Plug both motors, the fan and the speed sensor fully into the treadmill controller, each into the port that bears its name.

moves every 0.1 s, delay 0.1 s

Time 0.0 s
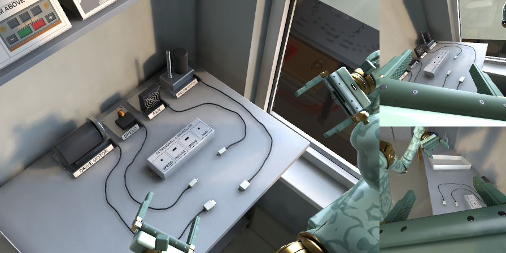C553 R567700406416521450446463576110e633756448 L486715356525520595585542469110e502766279

hold
B499504501
B498513505
R499499498 L499500498 B495523509
B493531511
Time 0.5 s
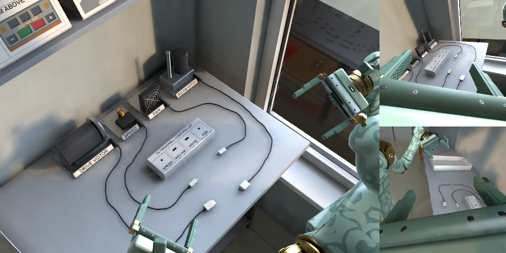C553 R564700404416521450446463575110e630756447 L483715352524520595586542470110e501766277

B493535512
B494534512
B495527510
B496517506
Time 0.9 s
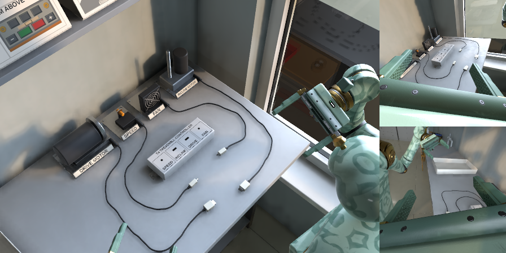C553 R549699389418521446443463573110e613756435 L470716335520519596587542473110e491766260

hold
hold
hold
hold
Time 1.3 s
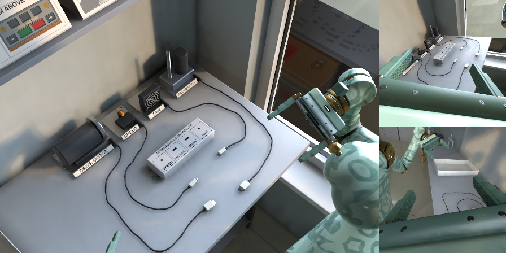C553 R549699389418521446442463573110e612756434 L470715334520520596587542473110e491766258

hold
hold
hold
hold
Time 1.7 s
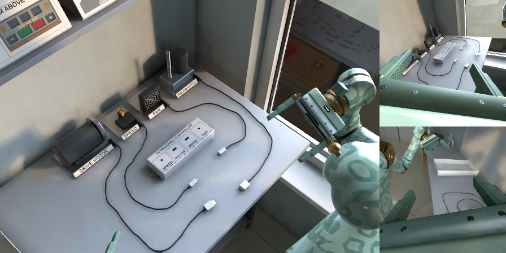C553 R549699388418521446442463573110e612756434 L470715334520520596587542473110e491766258

hold
R501501500500498500460 L501498501499502498460
R503503501499495499460 L502497503498505496460
R504506502497490498460 L504494507497509493460
R507508503496485497469 L506491509496514490472
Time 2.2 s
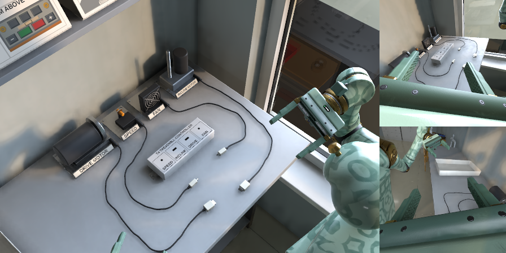C553 R549700388420521443440463571075e612757434 L470715334524520595587539470072e489764258

R511509505494480498500 L506488512494518484500
R516508507491475500500 L508486515493521479500
R520509510486471501500e498517487 L509485519494521474500
R524509512483468501500e495516485 L509486523495520470500
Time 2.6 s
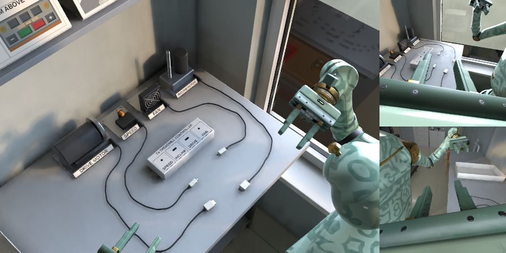C553 R554704391441516421420471553044e614762431 L473710340552519583582515445044e478754261

R525508513480467501500 L507489526498517467500
R524506515478468500500 L506492528499513464500
R523504517475469498500 L504496531500509462500
R522502519473471497500 L503499534500506462500
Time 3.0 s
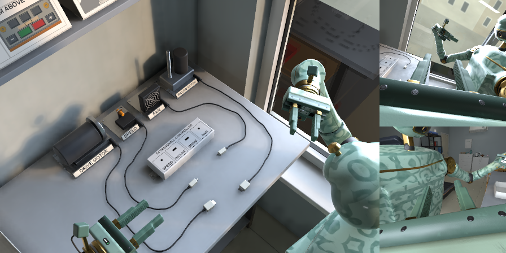C553 R565707398490485402402482513044e611770423 L476705352575486564559471425044e473757274

R519501521472473497500 L501502537499502461500
R515500524470475495500 L500505539498499461500
R510499526469478492500 L499509540497496462500
R506498528468480490500e492521461 L497512540495494463500
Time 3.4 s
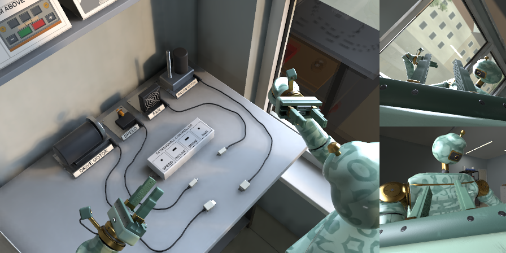C553 R572708408522444421403488482044e607778410 L476707369558448563531442424044e484773285

R500497529467483487500 L497515540493492465500
R493497530467486484500 L497518540491491466500
R487497530469490482500 L497521539489490467500
R483498529470492479500 L497525538488490469500
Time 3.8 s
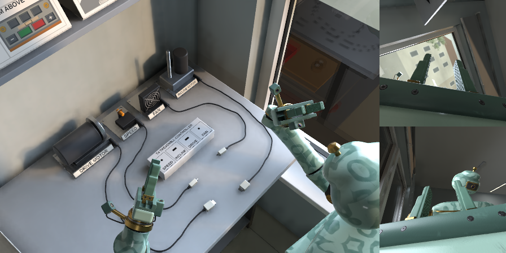C553 R571707420522413456406493466044e607784398 L474713385524436572507427432044e494781290

R479500527472494477500 L498527536487491472500
R476502526473495476500 L499529534485492473500
R474504525475496475500 L500530531483493475500
R472507523476497474500 L502533528481494476500
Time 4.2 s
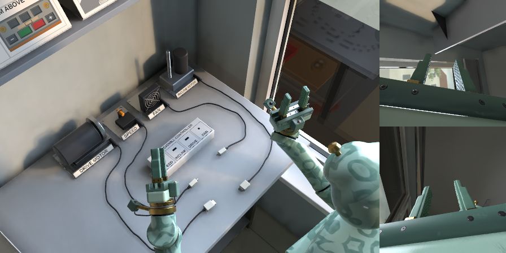C553 R562707432493400497410507457044e614790387 L474724401489449585480417447044e497783291

R471510522477498474500 L504535524478496478500
R471512521479498474500 L505535520475499480500
R471513519480498473500 L506533516473501482500
R471515518481498473500 L508532511473503483500
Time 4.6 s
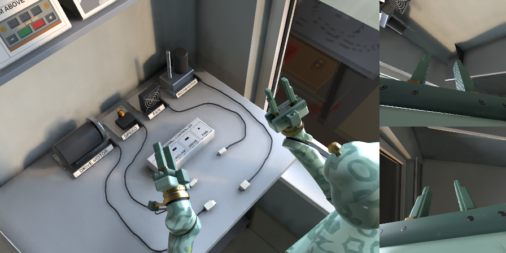C553 R550711442456414527418525449044e622792385 L475739412472484595454416472044e482773293

R472518517482498473500 L511530505472505484500
R473521516483498472500 L512528501472506485500
R474524515484498470500 L513526498472507486500
R476527513485496469500 L513526495471508485500
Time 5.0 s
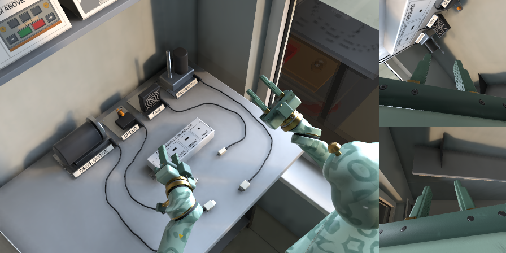C553 R536721451424453545436543436044e632787403 L479755415481534592432428513044e469757300

R478529511485494468500 L514525491471509485500
R480531509485493467500e506461554 L515523488471509485500
R485531506486492468500e501458548 L514521487473509485500
R489530504486491468500e499455544 L513519487475509486500
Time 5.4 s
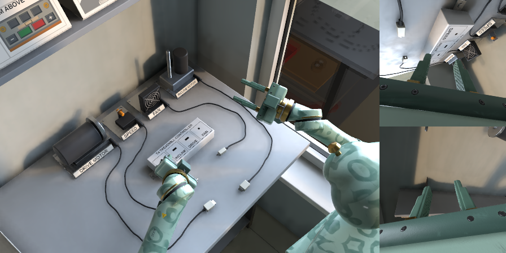C553 R526734455409503542465552422044e636771425 L485766411503571570423457547044e464747307

R494529503486490468500e495454539 L512515487477509487500
R498527502487488469500e490456532 L511512488481508489500
R501526501487487470500 L509508490485506491500
R503525499486487472500 L507505492489505493500
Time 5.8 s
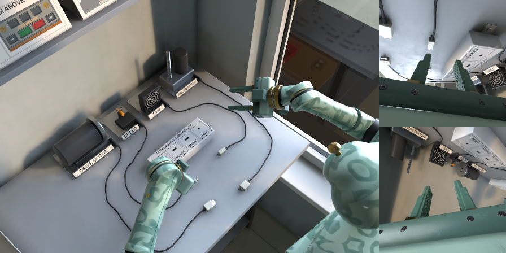C553 R524746457415546526497545411044e633758437 L489772406522586546425485564044e463743312

R506523498486487475500 L505503495492504495500
R507520497488487478500 L503502496495502497500
R508516497490488481500
R508512498491490484500 L501499499
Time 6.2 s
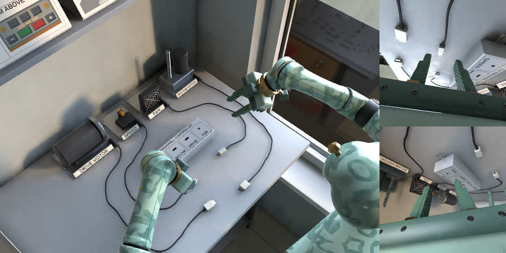C553 R526757457437577500528523407044e626744443 L491774404531589533428499569044e463741316

R507508498492492488500
R506506498494494491500
R505504499496496494500
R503502499498497496500
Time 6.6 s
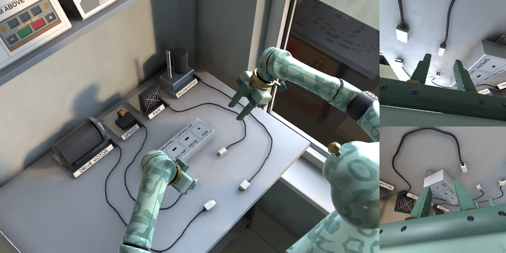C553 R529762456455588483544504410044e619738444 L491773403531589533428500569044e463741316

hold
hold
hold
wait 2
R501499499
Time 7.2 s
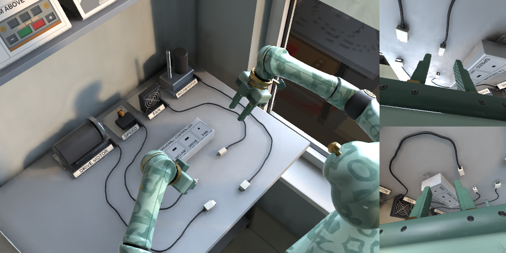C553 R530762456457588481545502411044e618737444 L491773403531589533428500569044e463741316

hold
hold
hold
L505515503499500500496
L510529507499500499490
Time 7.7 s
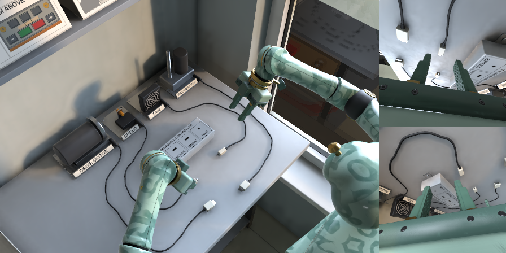C553 R530762456457588481545503411044e619737444 L491774404531589533428500569043e464742317

L510528507
L506518505500500500494
L504510503
L503505502
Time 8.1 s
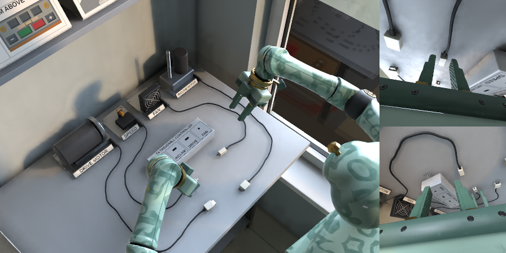C553 R530762456457588481545503411044e619737445 L495785407532589532428501569028e466747319

hold
hold
L500500499501500500496
hold
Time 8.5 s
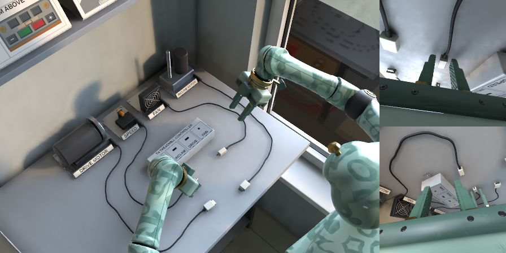C553 R530762456457588481545503411044e619737444 L495786407532589532428501569024e466747319

L500499500500500500500
L500499500
L501500500500500500476
hold
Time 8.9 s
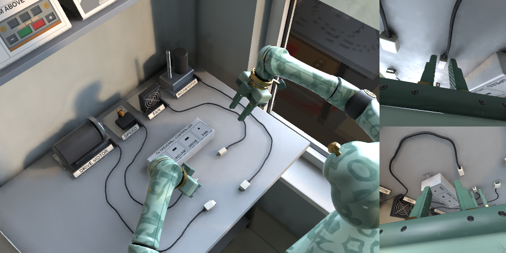C553 R530762456457588481545502411044e619737444 L495786407532589532428501569024e466747319

hold
hold
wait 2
L500489500500502504500
L498478501500506508500
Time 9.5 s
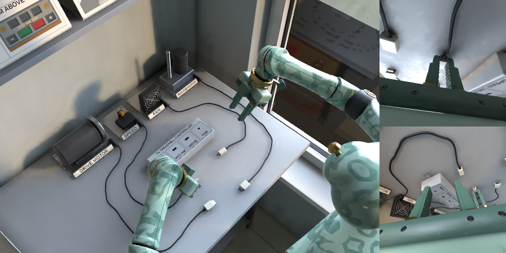C553 R530762456457588481545502411044e619737444 L495784407530590532429499570013e466746319

L494467504500512516500
L489460508499517524500
L484460511499519528500e502469529
L481464514500520529500
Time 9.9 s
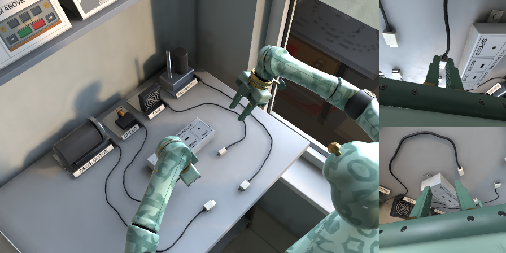C553 R530762456457588481545503411044e619737444 L490769410508596527450480584013e465734329

L479471515500521529500
L478477515500521529500
L478484515500520529500
L479490515500520529500
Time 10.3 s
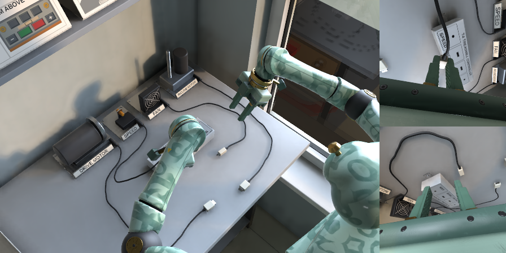C553 R530762456457588481545502411044e619737444 L482759416480594529485468594013e467728336

L481497514500520529500
L483502512501520529500
L487507509501521529500
R500499499 L490511506501521529500
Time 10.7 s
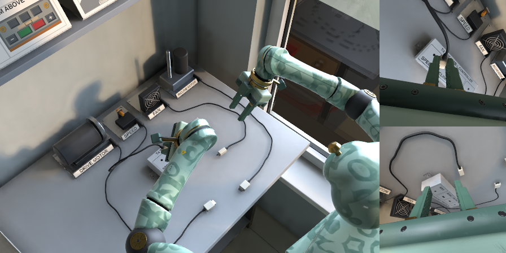C553 R530762456457588481545502411044e619737444 L474759422450576541533473591013e469732337

L494514504500521529500
L496515503500520529500
L499514502501517525500
L500512500501514519500
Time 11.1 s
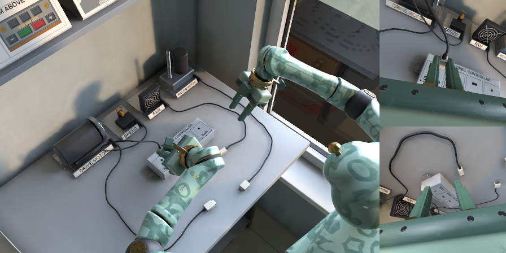C553 R530762456457588481545502411044e619737444 L471765424437555556562491578013e468736333

L501508499500509511500
L500505499
hold
hold
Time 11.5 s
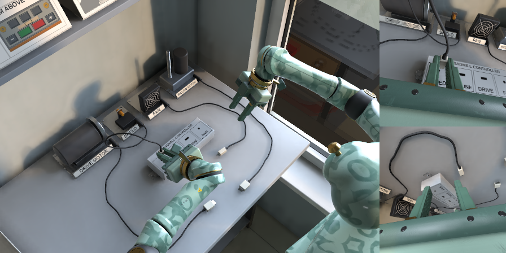C553 R530762456457588481545503411044e618737444 L471768424437546562570500571013e467738330

hold
hold
hold
L501499499
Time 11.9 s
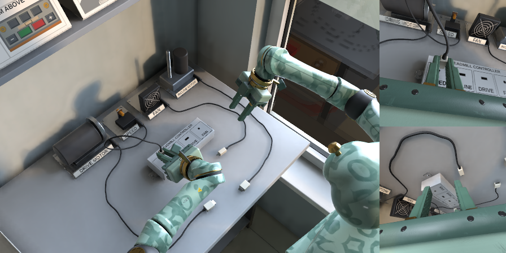C553 R530762456457588481545502411044e618737444 L471768424437546562570500571013e467738330

hold
hold
hold
L499503499
L499506499500499501500
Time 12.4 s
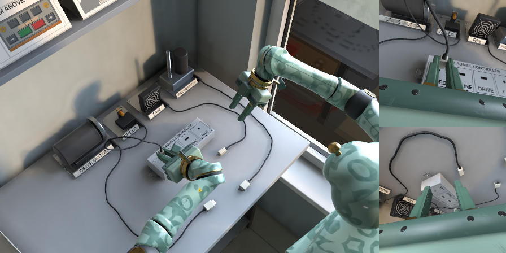C553 R530762456457588481545502411044e618737444 L472768424437546562570500571013e467738330

L499506499
L500505500
L500505500
L501505499
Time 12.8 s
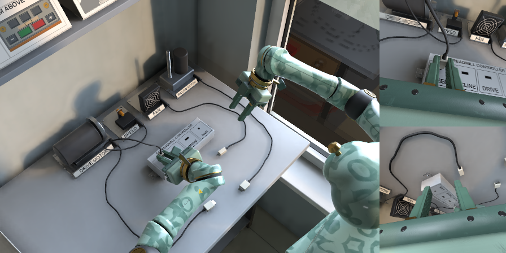C553 R530762456457588481545502411044e618737444 L471771424436546562570501572013e467739330

L500506499
L500509499
L500510499
L500511500
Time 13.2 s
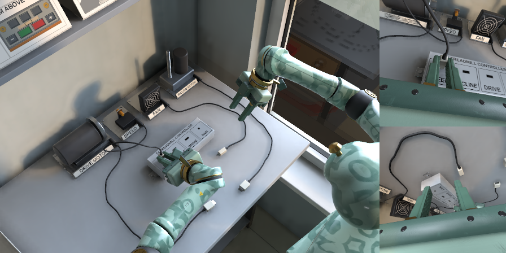C553 R530762456457588481545503411044e619737444 L471772424435544562570500572013e468741329

L500511500
hold
hold
hold
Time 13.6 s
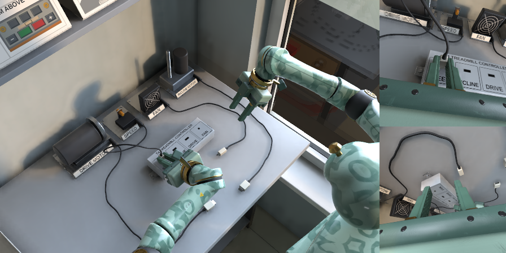C553 R530762456457588481545503411044e618737444 L471773424435544562570501572013e468741330

L500504499
L500502499
L500500500
L500499500
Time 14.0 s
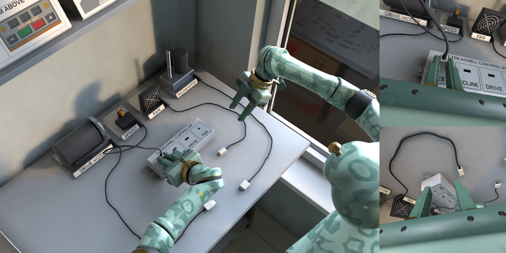C553 R530762456457588481545502411044e618737444 L471773424436545562570501572013e468741329

hold
L500498499
hold
hold
L500499499500500500521
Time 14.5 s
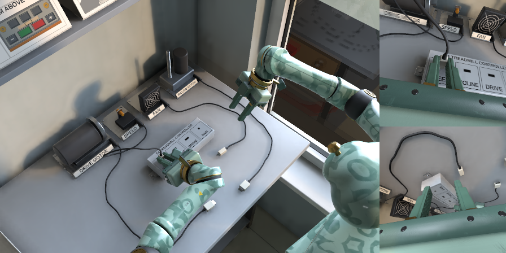C553 R530762456457588481545502411044e619737444 L471773424436546562570501572013e468741329

hold
L501500499
L503500498500500500512
L505497496
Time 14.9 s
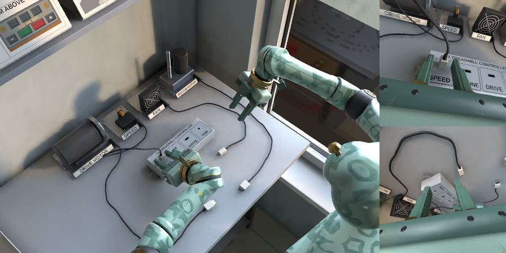C553 R530762456457588481545503411044e618737444 L471773424436546562570501572046e468741329

L507493492500499499500
L512491484500494492500
L517490477499489485500e501503500
L519490472499486479500e501503501
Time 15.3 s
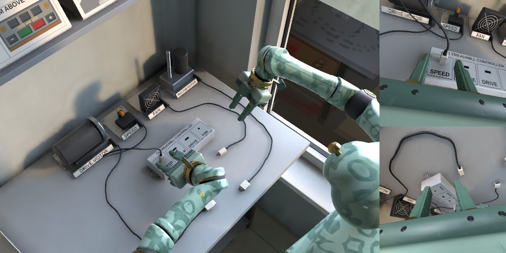C553 R530762456457588481545502411044e618737444 L475770418437551558565495576046e468742329

L520492470499483474500e502503501
L520496468498481472500
L520497468498481472500
L519499469497481472500
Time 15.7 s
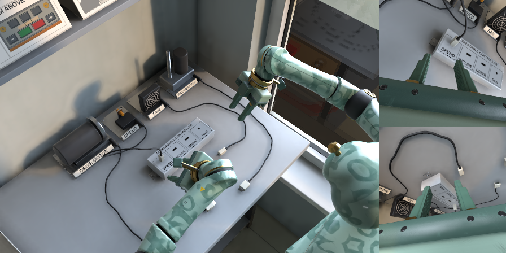C553 R530762456457588481545502411044e618737444 L484768405448574543539476589046e467742327

L517501470497481471500
L517503472498481471500
L517504474498481471500
L516505477498481471500
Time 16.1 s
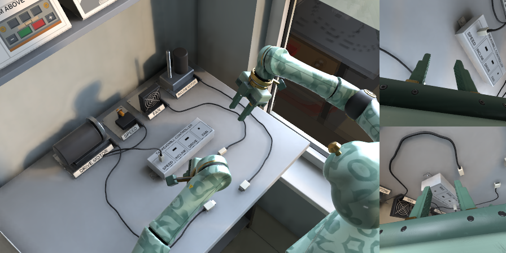C553 R530762456457588481545502411044e618737444 L491768395470590531506469595046e464738323

L515507480498481471500
L515508484498481471500
L514509488498481471500
L512509493498482472500
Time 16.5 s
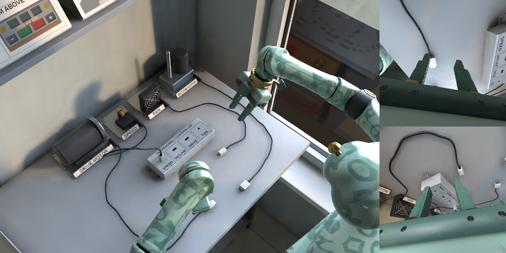C553 R530762456457588481545502411044e619737444 L498771385507597525463479590046e462741310

L509508498498483474500
L507505500499487480500
L504502500500492487500
L502501500500496494500
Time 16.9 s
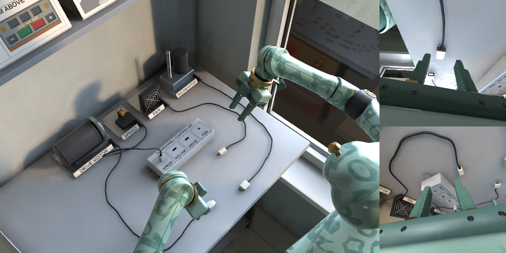C553 R530762456457588481545502411044e619737444 L502774384533590528440498580046e463745303

L501500500
hold
hold
L506513503500501500500
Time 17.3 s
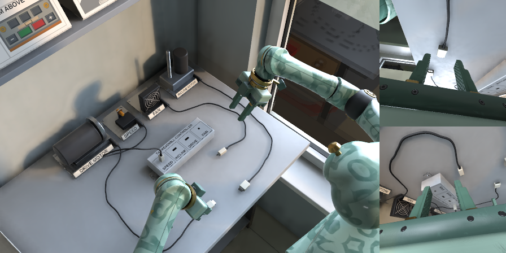C553 R530762456457588481545503411044e619737444 L502775385535589528438500578046e463745303

L511525506500501500496
L511525507
L507518505500500500494
L504510502
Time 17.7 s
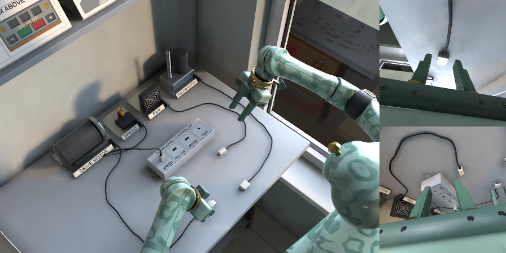C553 R530762456457588481545502411044e618737444 L506784387536589527439500579036e466751305

L503505501500500500500
hold
hold
L500500500500500500496
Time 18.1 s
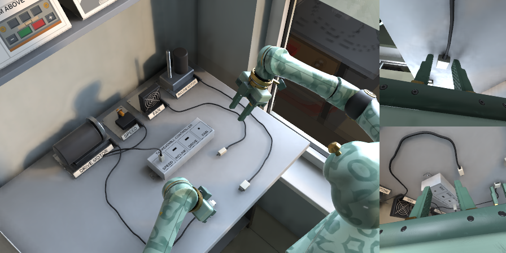C553 R530762456457588481545503411044e618737444 L507786388536589527439500579036e466752305

hold
hold
L500499499500500500468
hold
